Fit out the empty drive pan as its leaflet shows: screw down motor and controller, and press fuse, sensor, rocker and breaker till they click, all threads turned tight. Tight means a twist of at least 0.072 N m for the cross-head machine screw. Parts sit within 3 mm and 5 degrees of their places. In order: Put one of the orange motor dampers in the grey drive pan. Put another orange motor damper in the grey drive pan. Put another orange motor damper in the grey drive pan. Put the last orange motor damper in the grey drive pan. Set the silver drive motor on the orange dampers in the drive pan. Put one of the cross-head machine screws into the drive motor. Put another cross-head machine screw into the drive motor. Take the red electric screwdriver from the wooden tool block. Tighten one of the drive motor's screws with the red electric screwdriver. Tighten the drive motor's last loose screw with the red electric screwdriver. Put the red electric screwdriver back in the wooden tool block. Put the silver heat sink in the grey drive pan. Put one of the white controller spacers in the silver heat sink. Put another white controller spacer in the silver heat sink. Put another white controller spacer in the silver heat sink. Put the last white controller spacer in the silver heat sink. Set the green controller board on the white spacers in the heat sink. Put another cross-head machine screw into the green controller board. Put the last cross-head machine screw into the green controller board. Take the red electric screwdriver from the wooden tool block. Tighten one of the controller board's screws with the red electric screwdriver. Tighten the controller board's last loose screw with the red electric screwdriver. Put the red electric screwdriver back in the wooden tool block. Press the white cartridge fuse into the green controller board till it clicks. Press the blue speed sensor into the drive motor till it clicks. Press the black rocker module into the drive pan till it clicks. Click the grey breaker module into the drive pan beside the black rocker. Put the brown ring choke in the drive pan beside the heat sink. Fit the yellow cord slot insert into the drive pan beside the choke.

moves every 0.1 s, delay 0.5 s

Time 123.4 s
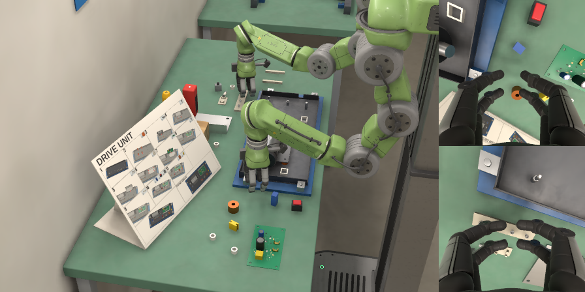C538 R520802724500600500515500401014t518485630i518515630m482515631r482485631e585744683 L523791584499600501516501401027t518522646i518479646m482478646r482522646e595753567

hold
hold
Rt500504500i500498500m500497500r500503500
Rt500506500i500495500m500495500r500505500
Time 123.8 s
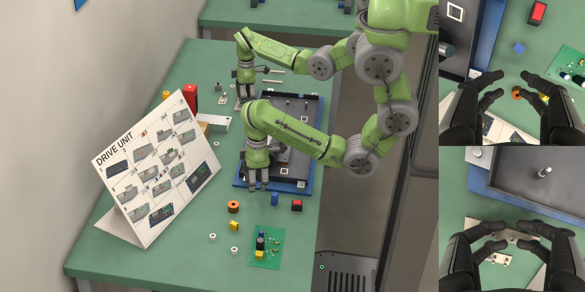C538 R520808724500600499514499401014t518485630i518515630m482515631r482485631e585745683 L523791584499600501516501401027t518522646i518479646m482478646r482522646e595753567

Rm500495500r500505500
Rt500504500i500495500m500495500r500505500
Rt500503500i500495500m500495500r500505500
Rt500503500i500495500m500495500r500505500
Rt500504500i500495500m500500499r500500499
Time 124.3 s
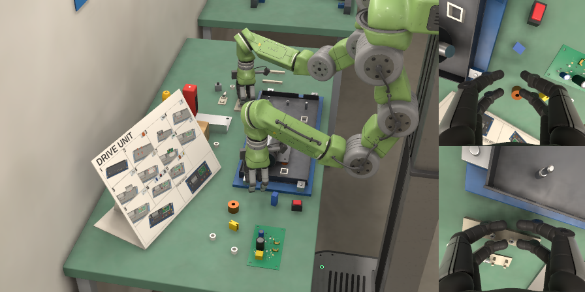C538 R520808724499600500514500401009t518488630i518513630m482513631r482487631e585745683 L523791584499600501516501401027t518522646i518479646m482478646r482522646e595753567

Rt500499500i500499499m500497498r500503498
Rt500500499i500498498m500495497r500505497
hold
Rt500502498i500497498m500494497r500506497
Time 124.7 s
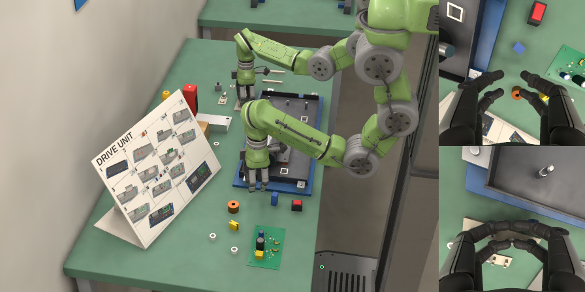C538 R520808724499600500514500401000t518493630i518507631m482510632r482491632e585745683 L523791584499600501516501401027t518522646i518479646m482478646r482522646e595753567

R501499499t500504497i500494496m500490495r500509495
R501493499t500500499i500499499m500495498r500505498
R501486500
R501476499m500495497
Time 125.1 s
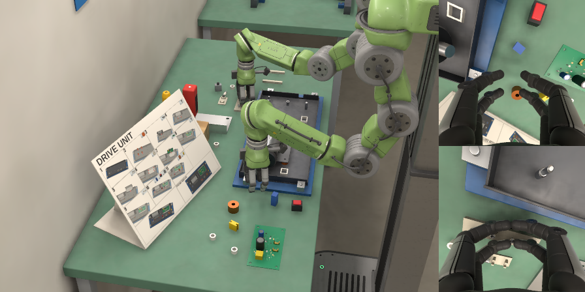C538 R520808724499600500514500401000t518493630i518506630m482510631r482491631e585745683 L523791584499600501516501401027t518522646i518479646m482478646r482522646e595753567

R502470494501503500500t500501500
R505470477502512500500t500502500i500497499m500494497r500506497
R509475460502520500500t500504498i500494497m500490494r500509495
R513480452501523500500t500503498i500495497m500491495r500508495
